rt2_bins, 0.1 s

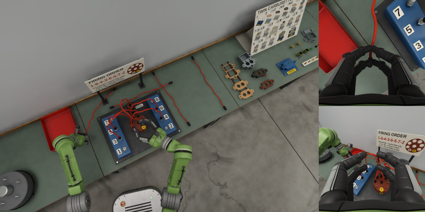R 573 -159 411, 68 69 -26, 71 -70 0, 23, tips 19 -19 147, 18 19 147, -18 19 147, -18 -19 147. L 636 198 150, 28 -8 -96, -40 -92 -4, 0, tips 18 4 146, 18 -7 148, -18 -4 143, -18 6 143. Base. Camera 351 -188 1354, 31 -9 -95, -20 -98 3

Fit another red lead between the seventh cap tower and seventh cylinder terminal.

0 128 128 128 128 128 128 210 128 128 128 128 128 128 128 128 128 128 128 128 129 130 144 121 118 121 254 128 128 128 128 128 128 128 128 128 128 128 128 128 128 128
